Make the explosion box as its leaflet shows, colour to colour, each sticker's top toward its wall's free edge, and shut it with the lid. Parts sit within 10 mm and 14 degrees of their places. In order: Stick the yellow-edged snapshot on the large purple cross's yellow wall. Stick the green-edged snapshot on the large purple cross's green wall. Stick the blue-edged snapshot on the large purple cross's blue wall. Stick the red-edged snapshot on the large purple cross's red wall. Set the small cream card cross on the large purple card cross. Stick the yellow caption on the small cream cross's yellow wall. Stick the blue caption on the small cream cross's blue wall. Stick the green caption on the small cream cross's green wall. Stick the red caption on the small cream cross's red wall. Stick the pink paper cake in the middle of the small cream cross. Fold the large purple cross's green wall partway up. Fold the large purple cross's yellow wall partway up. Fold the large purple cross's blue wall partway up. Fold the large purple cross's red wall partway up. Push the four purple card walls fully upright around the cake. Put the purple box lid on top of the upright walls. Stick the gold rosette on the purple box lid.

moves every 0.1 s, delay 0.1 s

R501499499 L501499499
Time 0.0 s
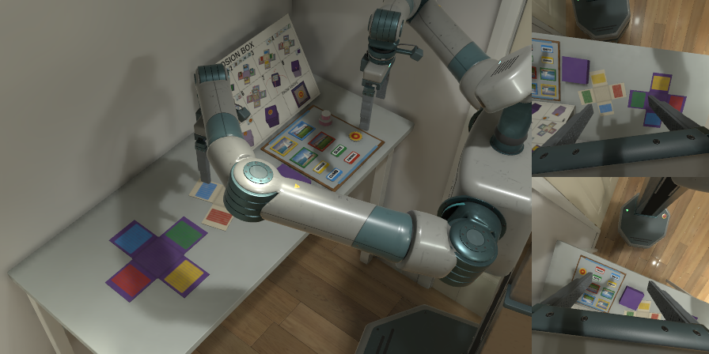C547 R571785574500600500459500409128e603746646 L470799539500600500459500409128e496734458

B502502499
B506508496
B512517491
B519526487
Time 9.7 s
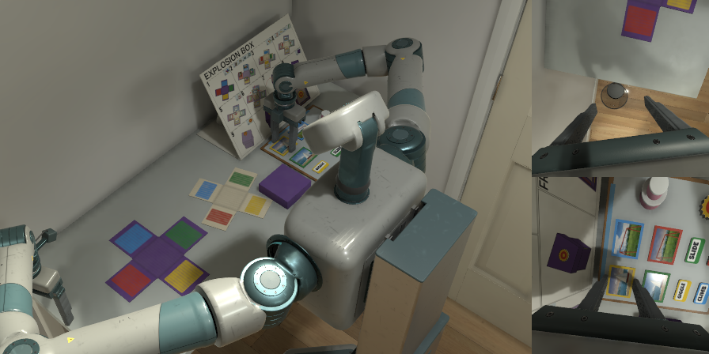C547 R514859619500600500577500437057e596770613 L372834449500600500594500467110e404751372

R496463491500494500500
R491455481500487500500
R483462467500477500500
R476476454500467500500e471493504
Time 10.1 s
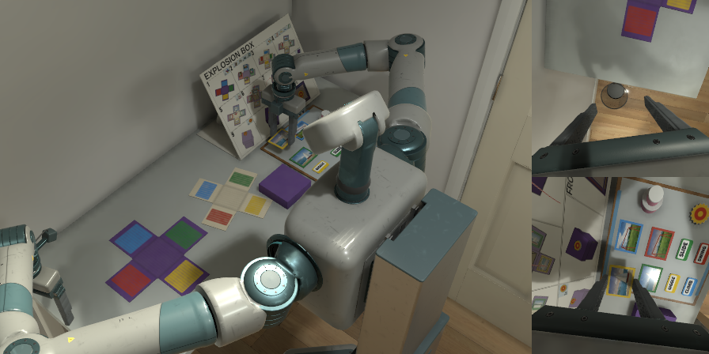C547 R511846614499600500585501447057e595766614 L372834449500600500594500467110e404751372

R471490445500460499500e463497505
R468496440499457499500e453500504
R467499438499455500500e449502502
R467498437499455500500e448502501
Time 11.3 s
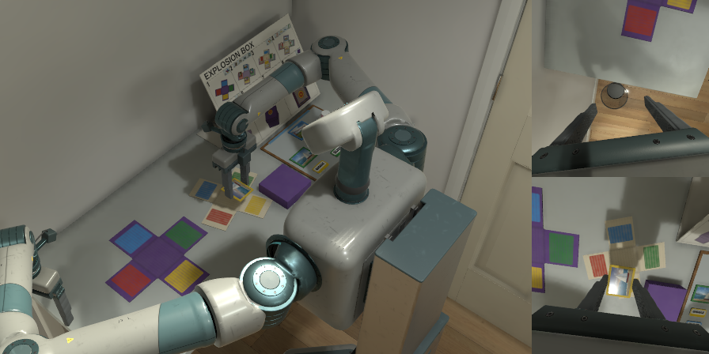C547 R475843549501600500547500588057e539767608 L372834449500600500594500467110e404751372

R467499437500455501500e435500468
R467499438500455500500e436499464
R467499438500455500500e438498460 L502499500
R468500438499455500500e441499456
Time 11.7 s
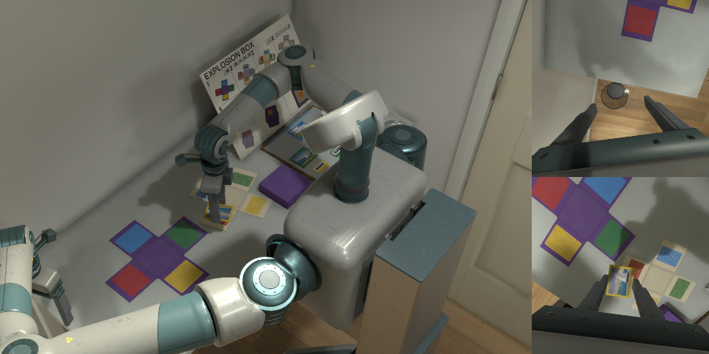C547 R464843531501600500502500600057e517767596 L372834449500600500594500467110e404751372

R468499437499454501500
R468499438499454501500
R469500440499456501500
R471502444500460501500
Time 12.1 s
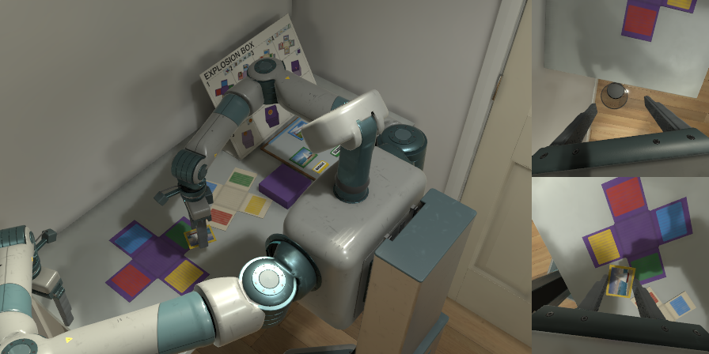C547 R453843510501600500450500587057e498766580 L372834449500600500594500467110e404751372

R476513454500467501500
R482525465499474501500
R490530479499484501500
R496528491
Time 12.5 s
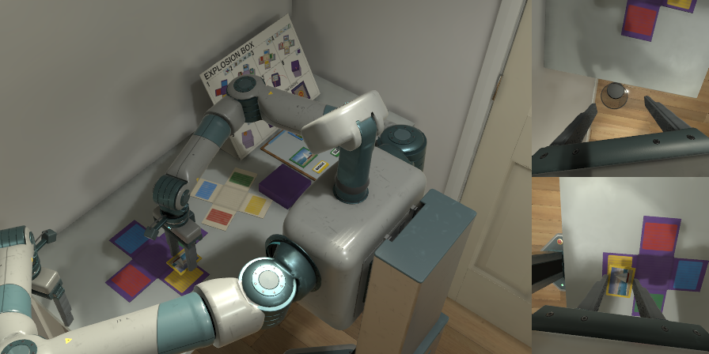C547 R446850496501600500424501565057e489771567 L372834449500600500594500467110e404751372

R499517497
R501508500
hold
hold
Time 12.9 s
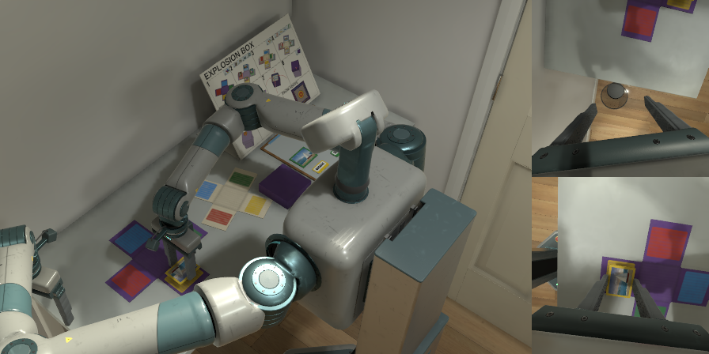C547 R445855495500600500423500564057e489774567 L372834449500600500594500467110e404751372

hold
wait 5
R502506500
R502512500
R502516500500499501500
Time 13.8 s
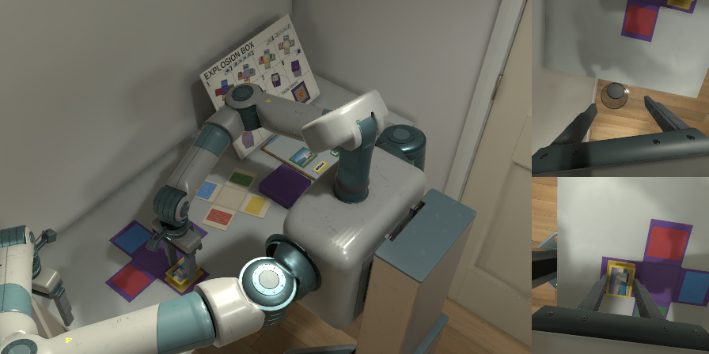C547 R445857495501600500423500564057e489775567 L372834449500600500594500467110e404751372

R501513500
R502508500
R502504500500500500510
hold
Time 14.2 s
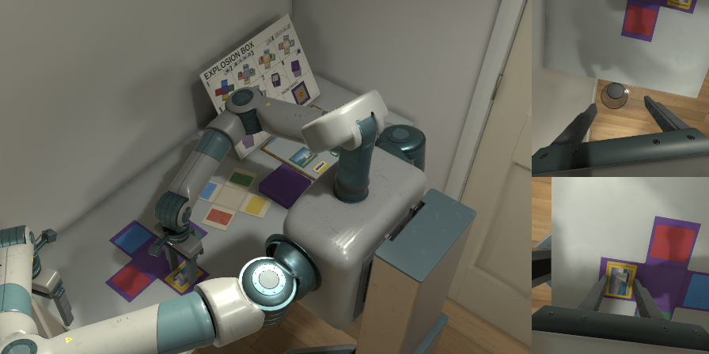C547 R445860495500600500422500563067e489777566 L372834449500600500594500467110e404751372

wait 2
R501498500
R501495500
R501491500
R501491500
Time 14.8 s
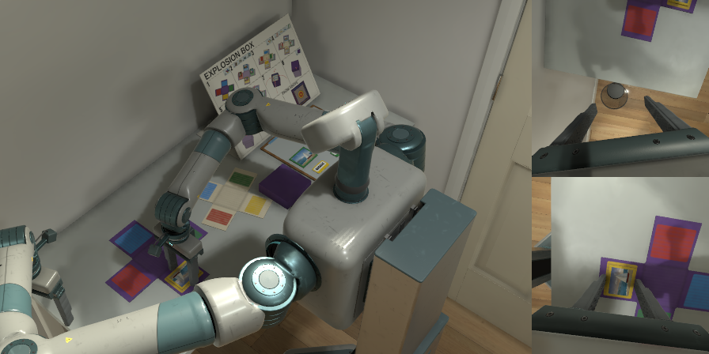C547 R445860495500600500422500563067e489776566 L372834449500600500594500467110e404751372

hold
hold
hold
R501499500500500500468
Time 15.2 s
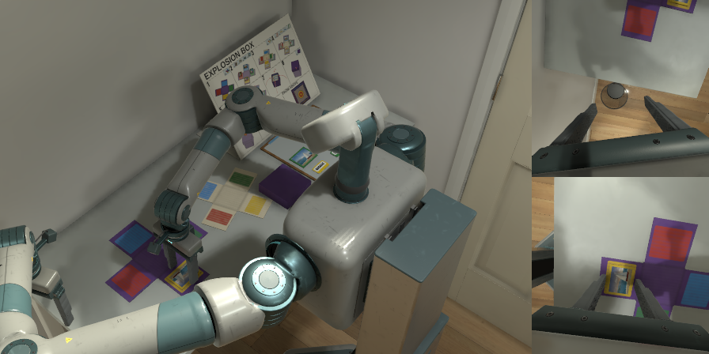C547 R445858495500600500422500563067e489776566 L372834449500600500594500467110e404751372

hold
hold
hold
R502502500
R502507500
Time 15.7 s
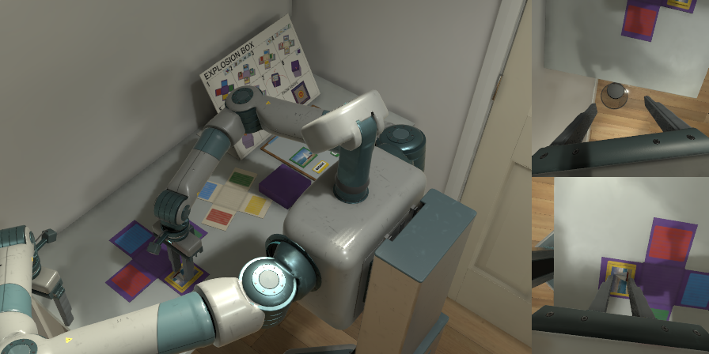C547 R445858495500600500422500563035e489776566 L372834449500600500594500467110e404751372

R502509500
hold
hold
hold
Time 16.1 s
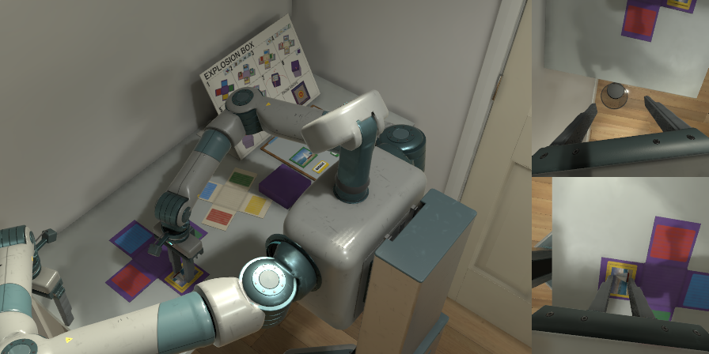C547 R445860495500600500422500563035e489777566 L372834449500600500594500467110e404751372

R501493500
R502483502
R506466507
R512456515500500500537
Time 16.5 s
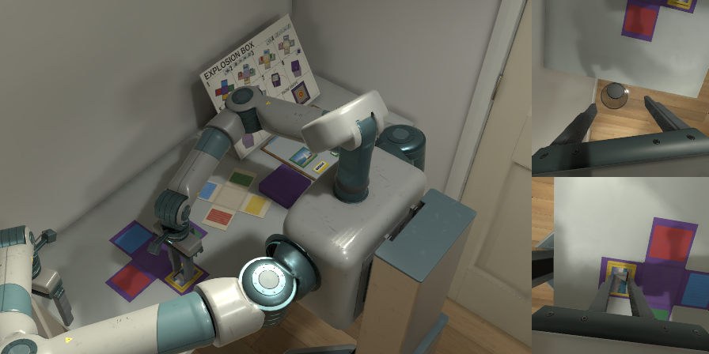C547 R446855496500600500422500563035e489774567 L372834449500600500594499467110e404751372

R522461529
R533474542
R541487553
R545494559e548491551
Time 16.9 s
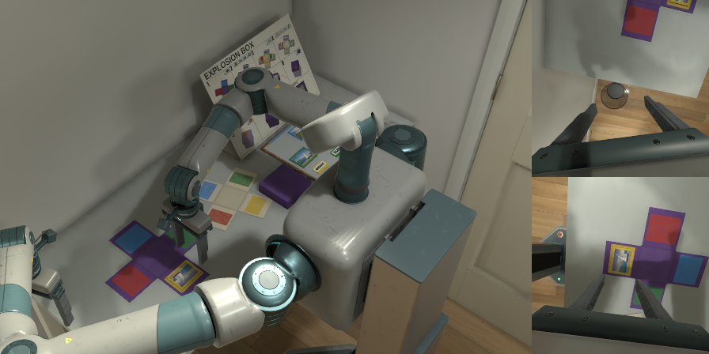C547 R457845510499600500422500563072e499767580 L372834449500600500594500467110e404751372

R547498561
R548499562
R549499562
R549499563
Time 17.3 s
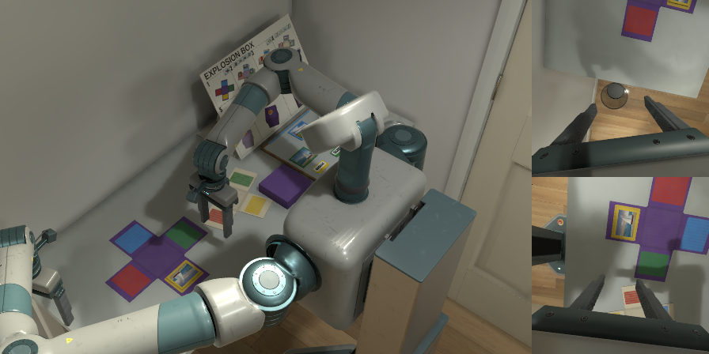C547 R473844531499600500422500563072e519765598 L372834449500600500594500467110e404751371

R549500563e573494539
R548500562e575492534
R548500562
R548499562
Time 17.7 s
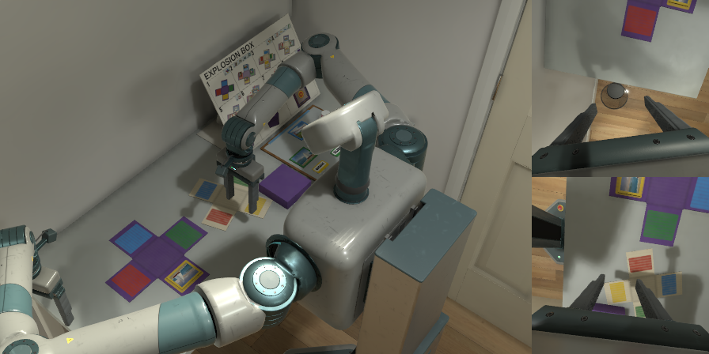C547 R487844550499600500422500563072e545763610 L372834449500600500594500467110e404751371

R548500562
R548500562
R548500562e581494507
R548499562e580494502
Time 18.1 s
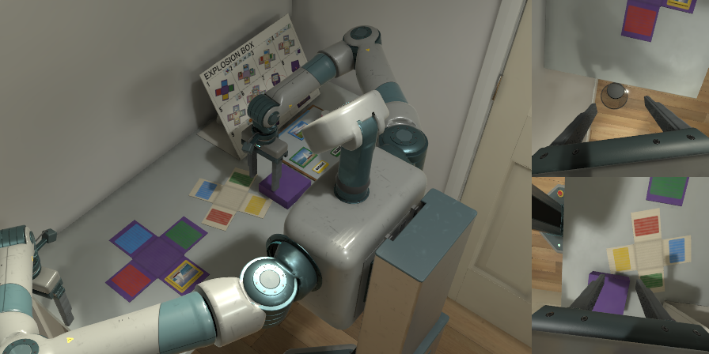C547 R505845574500600500422500563072e574762615 L372834449500600500594500467110e404751371

R548499562e576493497
R547499562
R545499559
R542501555
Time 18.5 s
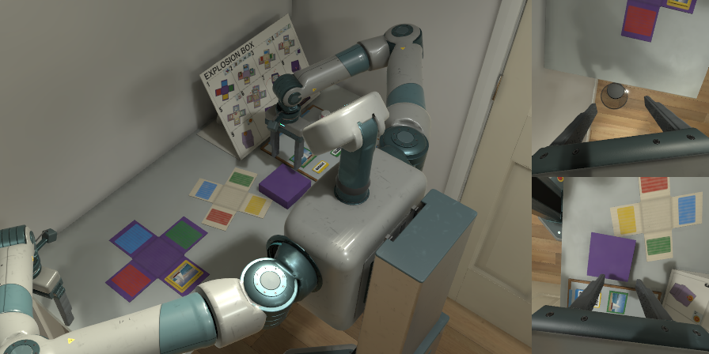C547 R520844595500600499422500563072e600760613 L372834449500600500594500467110e404752371

R535508545
R527516534
R516521520
R508521509
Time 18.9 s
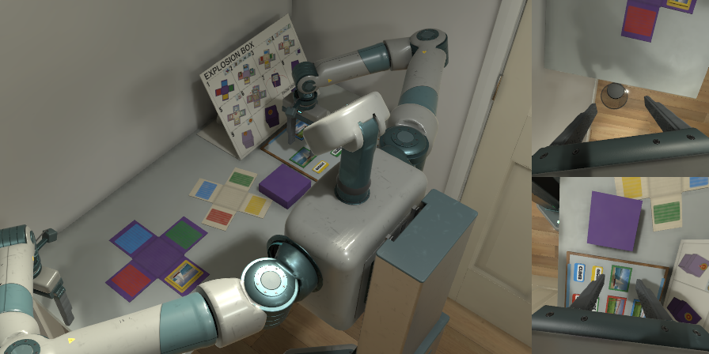C547 R529849605500600500422500563072e611762610 L372834449500600500594500467110e404752372

R503515503
hold
hold
hold
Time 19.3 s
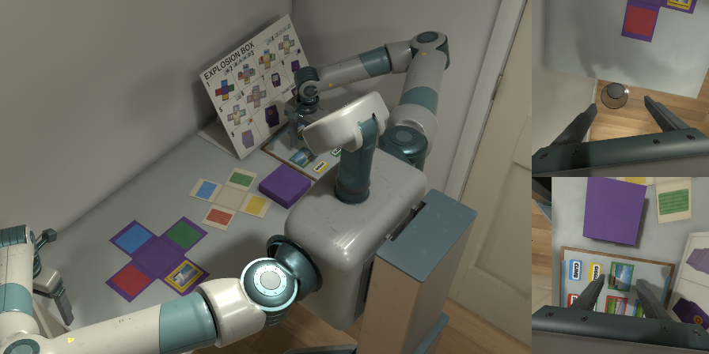C547 R529853606500600500422500563072e611763610 L372834449500600500594500467110e404752372

hold
hold
R500499499
hold
hold
R500499499
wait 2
R500507499500501501500e496499501
R499515499
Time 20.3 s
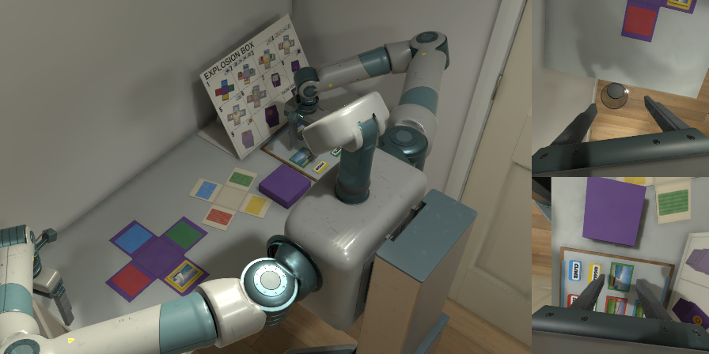C547 R529853606500600500422500563072e611763610 L372834449500600500594500467110e404752372

R499518499
R499516499
R501510499
R501505499500500500475
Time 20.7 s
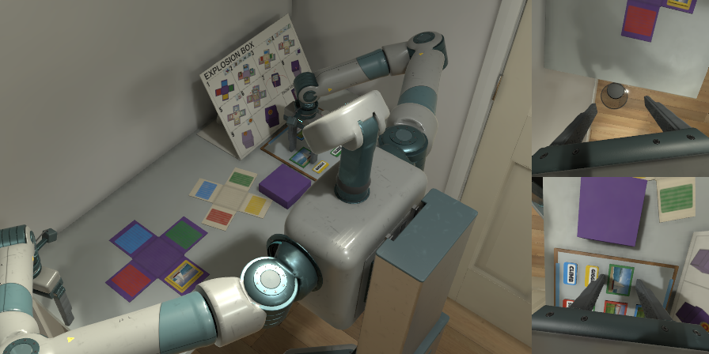C547 R528859606500600500423500564072e609764611 L372834449500600499594500467110e404751372

hold
hold
hold
R500497500
R500489500
